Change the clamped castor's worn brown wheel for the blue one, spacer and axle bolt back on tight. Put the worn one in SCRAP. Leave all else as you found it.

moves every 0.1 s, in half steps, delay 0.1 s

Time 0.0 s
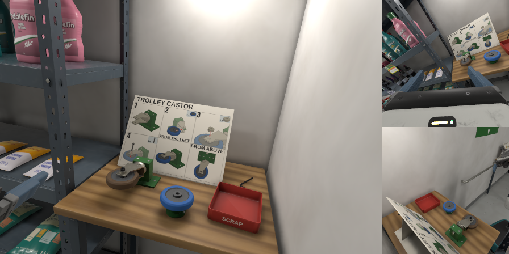C519 R438541321493517598590543499110e365481282

hold
B504500498
B514500495
B527500489
B537499482
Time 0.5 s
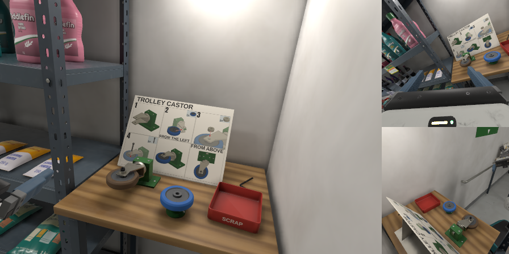C519 R440541324493517598590543499110e367481284

B543499477
B543499476
B539499477
B529499480
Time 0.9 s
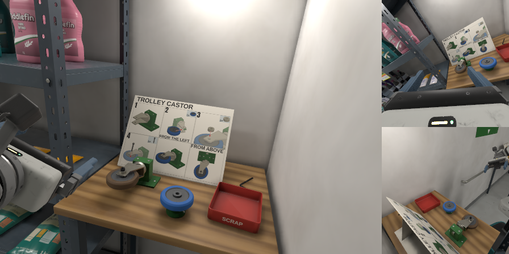C519 R452541336497517598590543495110e376481298

B516499486
hold
hold
hold
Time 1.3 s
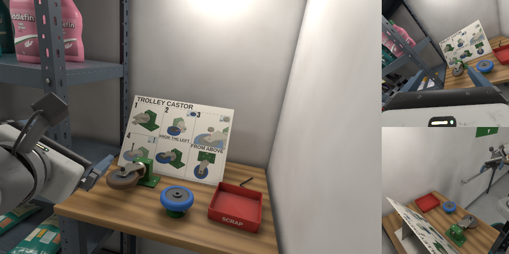C519 R456541339500517599590543493110e381481305

hold
R496520536480496486460 B500500500
R488540574461492476460
R485546592452490471460
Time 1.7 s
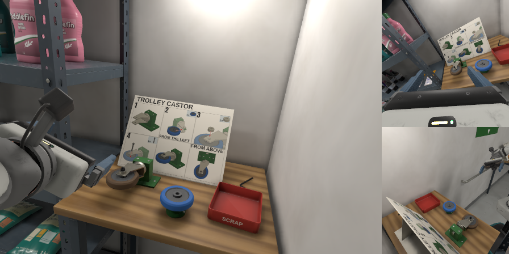C519 R456544344499526596592537491110e379481305

R488546587450490470460
R490546584451490468460
R491546585451490468460
R492544583451490468460
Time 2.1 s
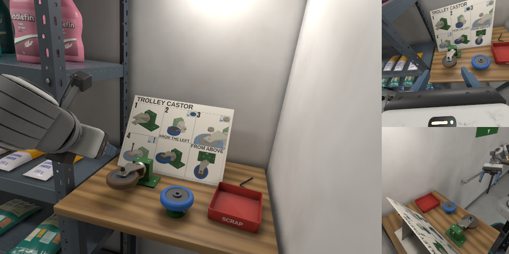C519 R453554363501558581599513490074e369483299

R494542584453490469460
R493540586453490469460
R493540586453490469467
R495538587453490469500
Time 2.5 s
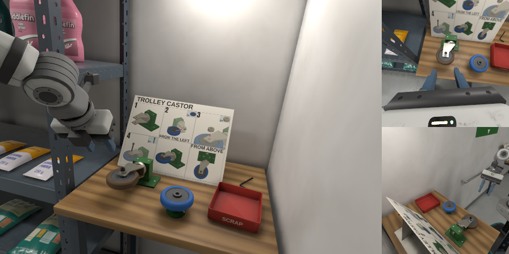C519 R451564381511582557599488497038e375482292

R495532582457490471500
R496520555474494481500
R498506520492498491500
hold
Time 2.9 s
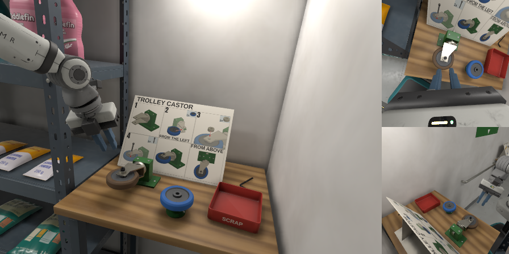C519 R450570395524590535596472508018e388481301

hold
R506518510492512509500
R511532518486522517500
R516540525482526520500
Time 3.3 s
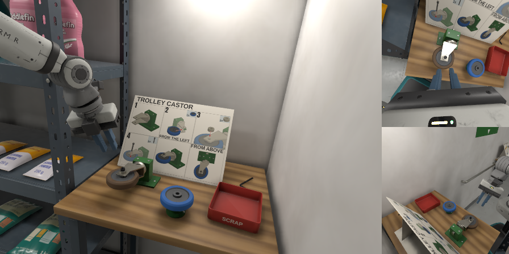C519 R451572396522592531597476503018e390481303

R514538524482528520500
R511538522482528520500
R511538522483526518500
R512538523483526518500
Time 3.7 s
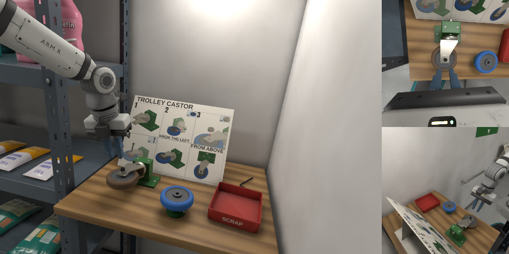C519 R454580401513598515598489486018e399482318

R511536522483526518500
R510534519486524517500
R507532516488520514500
R504526509493512508500
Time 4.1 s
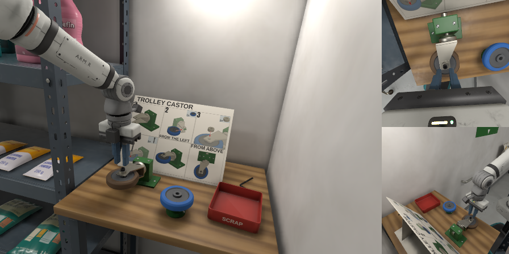C519 R456588405502600502595499469018e408487332

R503524504
R500522500
R500520500
R500514500
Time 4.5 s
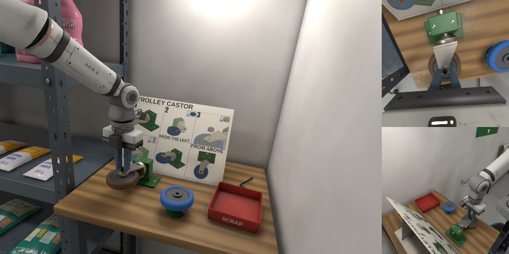C519 R456593406500600500594500466018e411489336

hold
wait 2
R500508500
hold
hold
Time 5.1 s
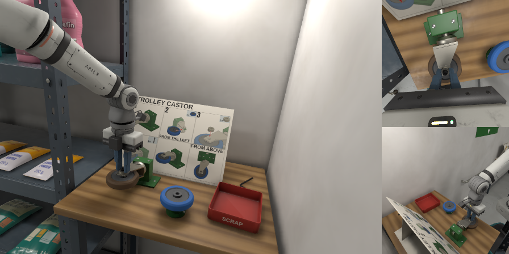C519 R456594406500600500594500466018e412490337

R498504499
R498500499500500500481
hold
hold
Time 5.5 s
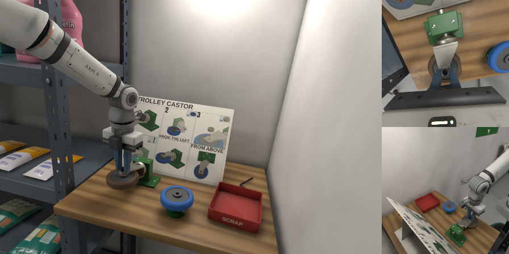C519 R456594406500600500594500466018e411490337

R500500500
hold
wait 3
R500500500500484500500
R500500500500466500500
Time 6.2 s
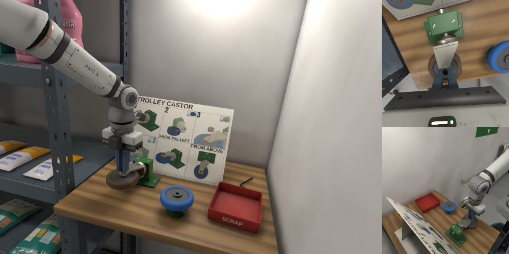C519 R456594406500600500594500466011e411489337

R500500500498446499500
R500500500498430499500
R500500500500410500500
R500500500500394500500
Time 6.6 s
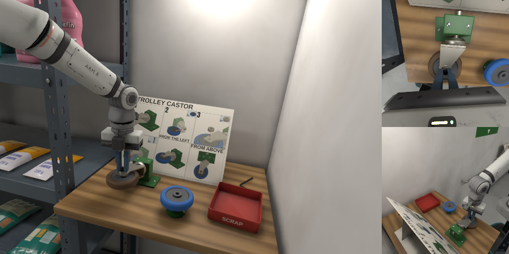C519 R456594406500600500600500501011e411490337

R500500500500388500500
R500500500500386500500
R500500500500386500500
R500500500500386500500
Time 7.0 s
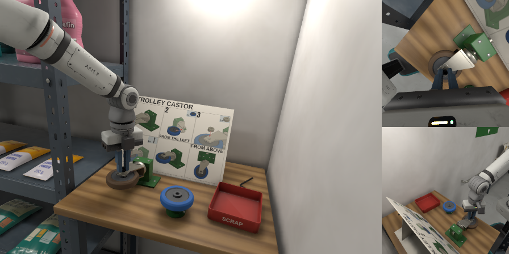C519 R456594406500600500569500572011e411490337

R500500500500386500500
R500500500500386500500
R500500500500386500500
R500500500501386498500
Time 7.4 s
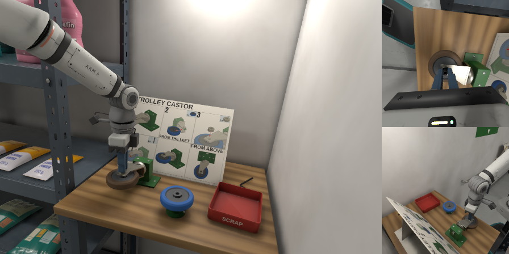C519 R456594406500600500493500600011e412490337

R500498500501386498500
R501498498500386500500
R501498498498386499500
R501498498498386499500
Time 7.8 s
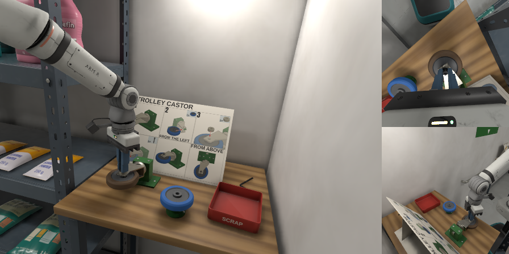C519 R456594406500600500421500562011e411490337

R501498498500386500500
R501498498500386500500
R501498498501386498500
R501498498501386498500
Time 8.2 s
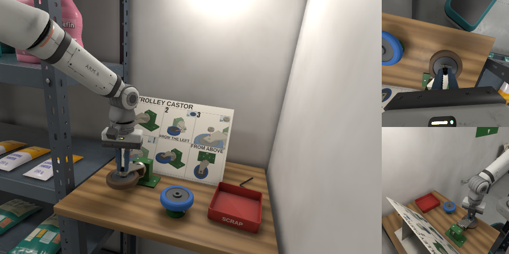C519 R456594406499600500401499484011e412490337

R501498498499386497500
R501498498499386497500
R501498498500386500500
R501498498500386500500
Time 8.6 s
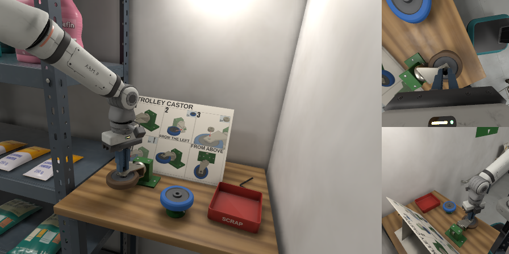C519 R456594406500600500446500416011e411490337

R501498498501386498500
R501498498501386498500
R501498498501386498500
R501498498500394500500
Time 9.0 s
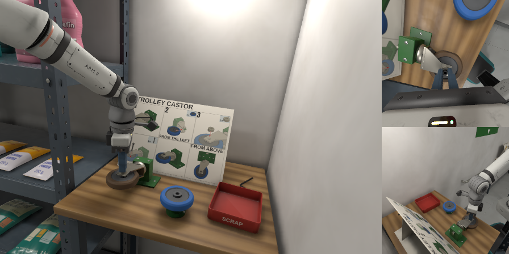C519 R456594406500600500526500403011e411489337

R501498498500432500500
hold
hold
hold
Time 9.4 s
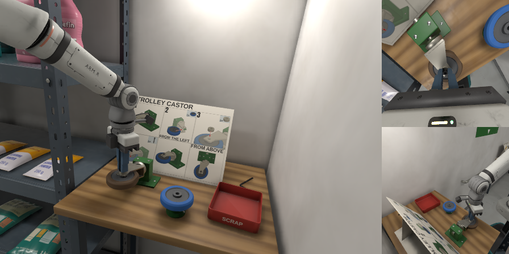C519 R456594406499600500570500428011e411489337

R500498500500500500510
R500498500500500500507
hold
hold
hold
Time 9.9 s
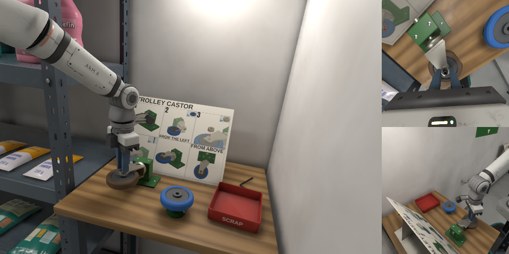C519 R456593406499600500570500428018e411489337

hold
R500500500500526500500
R500500500500574500500
R501500498500610500500
R501500498500622500500
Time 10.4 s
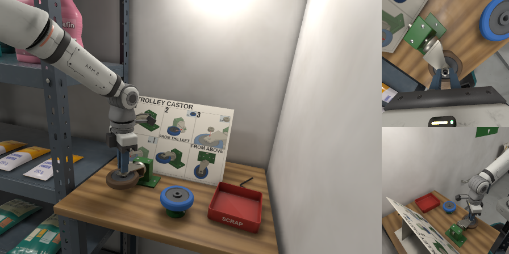C519 R456593406500600500551500414018e411489337

R500500500500622500500
R500500500500622500500
R500500500500624500500
R500500500500624500500
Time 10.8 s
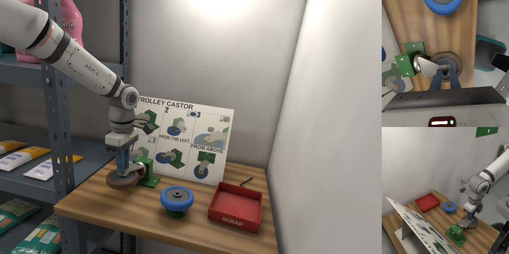C519 R456593406500600500465500406018e411489337

R500500500500622500500
R500500500499622502500
R500500500499624502500
R500500500500624500500
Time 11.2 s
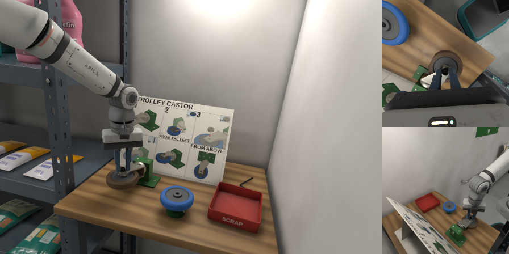C519 R456593406500600500405500469018e411490337

R498500499500622500500
R498500499502622501500
R500500500500622500500
R500500500500624500500
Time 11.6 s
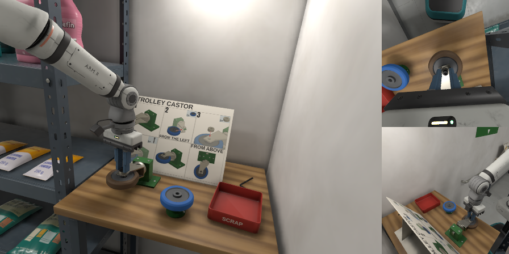C519 R456594406500600500416500555018e411489337

R500500500500624500500
R500500500502622501500
R500500500500622500500
R500500500500622500500
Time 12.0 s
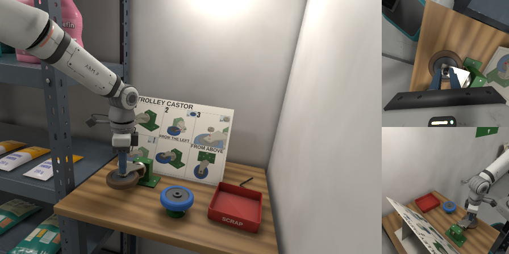C519 R456594406500600500491500600018e411490337

R500500500500624500500
R500500500502624501500
R500500500502622501500
R500498500500622500500
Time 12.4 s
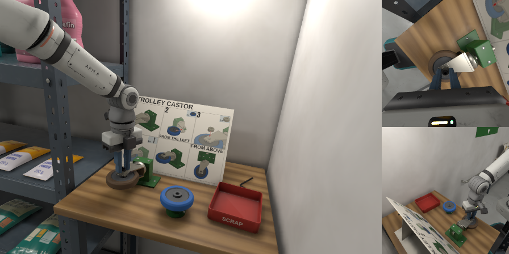C519 R456594406500600500572500569018e411490337

R500500500500624500500
R500500500500624500500
R500500500500596500482
R500500500500548500500
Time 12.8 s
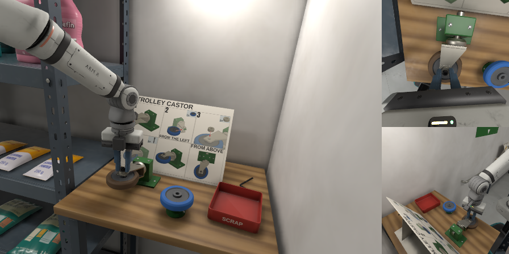C519 R456594406500600500599500486018e411490337

hold
hold
hold
hold
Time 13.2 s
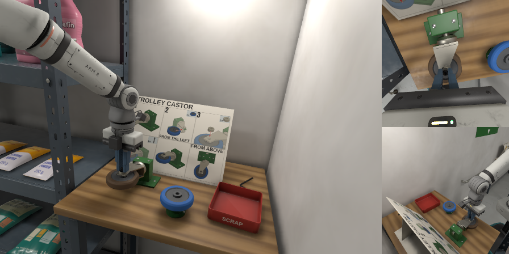C519 R456594406500600500594500466012e411490337

R501500498500472500500
R501500498500426500500
R501498498500392500500
R501498498500378500500
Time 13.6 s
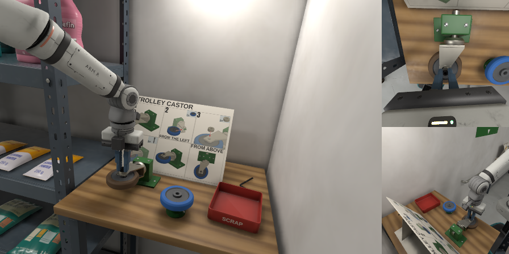C519 R456594406500600500600500499012e411490337

R501498498500376500500
R501498498501376498500
R501498498501376498500
R501498498498376499500
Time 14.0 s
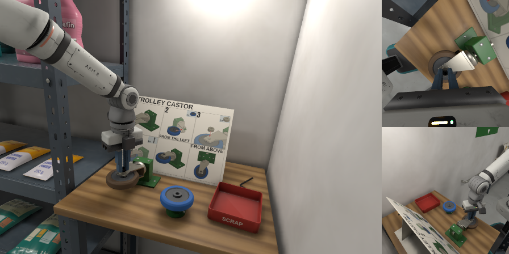C519 R456594406500600500563500578012e411490337

R501498498498376499500
R501498498500376500500
R501498498500376500500
R500498500500376500500
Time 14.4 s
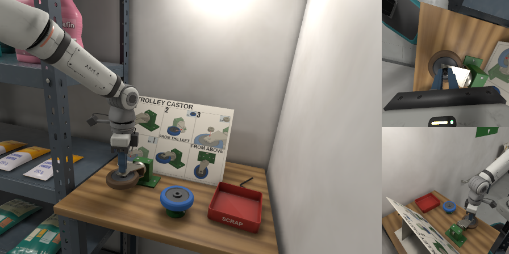C519 R456594406500600500478500598012e411490337

R500498500501378498500
R500498500501378498500
R500498500498378499500
R500498500498376499500
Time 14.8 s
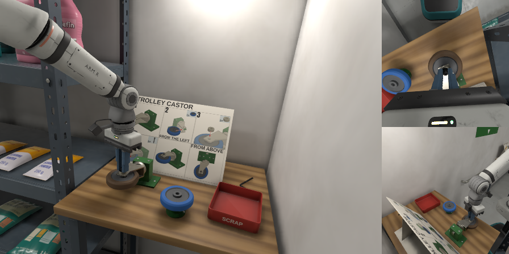C519 R456594406500600500410500544012e411489337

R500498500500376500500
R500498500501378498500
R500498500501378498500
R500498500500376500500
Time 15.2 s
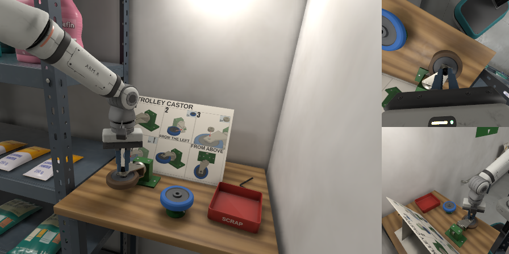C519 R456594406500600500410500457012e411490337

R500498500500376500500
R500498500500378500500
R500498500500378500500
R500498500500378500500
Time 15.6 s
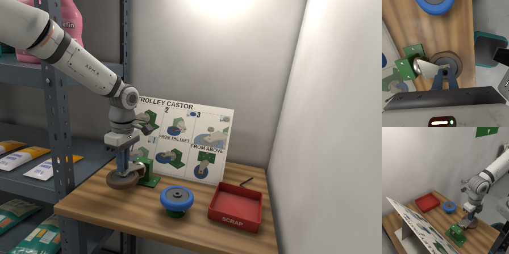C519 R456594406500600500477500403012e411490337

R500498500500376500500
R500498500501376498500
R500498500501404498500
R500500500500452500500
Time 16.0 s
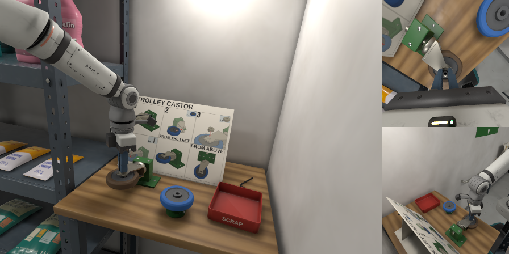C519 R456594406500600500561500420012e411490337

hold
hold
hold
R500500500500500500510
R500500500500500500507
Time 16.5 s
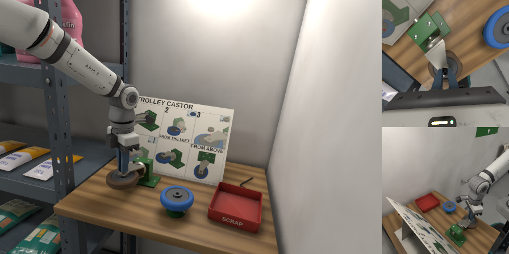C519 R456594406500600500570500428012e411490337

hold
hold
R501498498500526500500
R501498498500574500500
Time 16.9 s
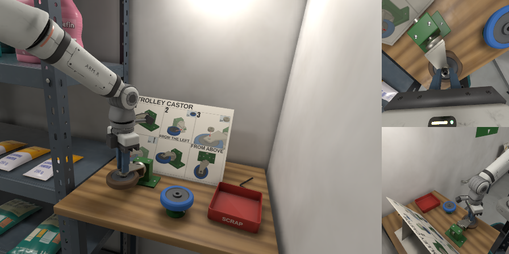C519 R456594406500600500568500427019e411490337

R500500500500610500500
R500500500500622500500
R500500500500622500500
R498500499500622500500
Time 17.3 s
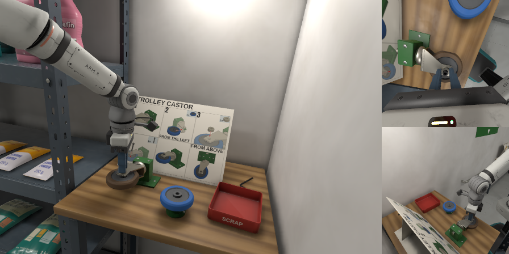C519 R456593406500600500498500400019e411490337

R498500499500624500500
R500500500500624500500
R500500500500622500500
R500500500500622500500
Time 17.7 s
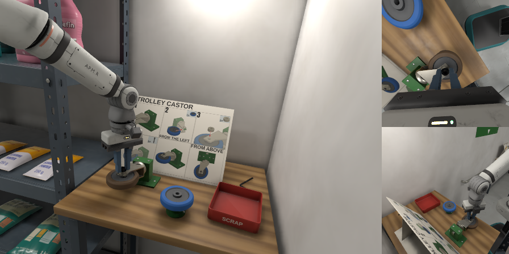C519 R456594406500600500420500440019e411489337

R500500500502624501500
R500500500502624501500
R500500500500622500500
R500500500500622500500
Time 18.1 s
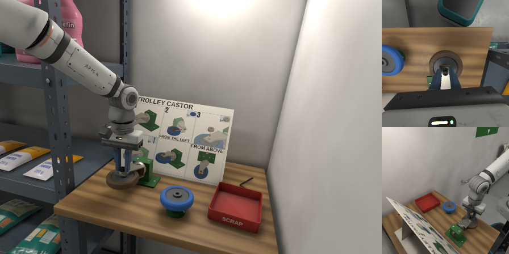C519 R456594406500600500403500525019e411489337

R500500500500622500500
R500498500502624501500
R500500500502624501500
R500500500502622501500
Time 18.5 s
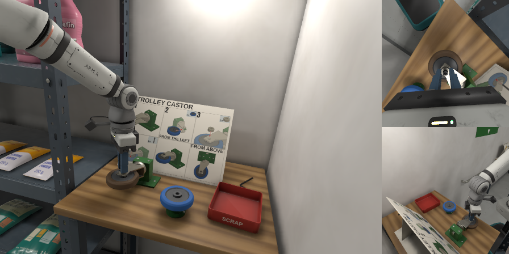C519 R456594406500600500459500591019e411489337

R500500500499622502500
R500500500499622502500
R500500500500624500500
R498500499500624500500
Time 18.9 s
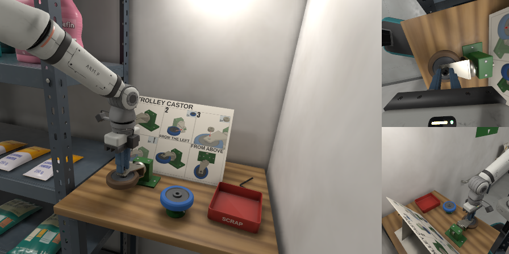C519 R456594406500600499545501589019e412490337

R498498499500622500500
R500500500500622500500
R500500500500622500500
R500500500500624500500
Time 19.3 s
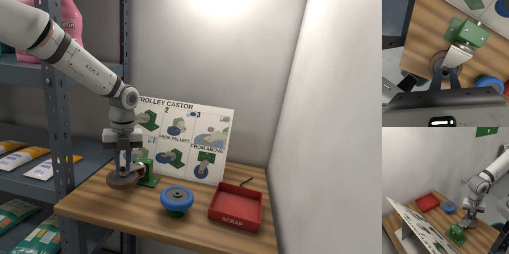C519 R456594406500600499598500520019e411490337

R501500498500596500481
R501500498501548498500
hold
hold
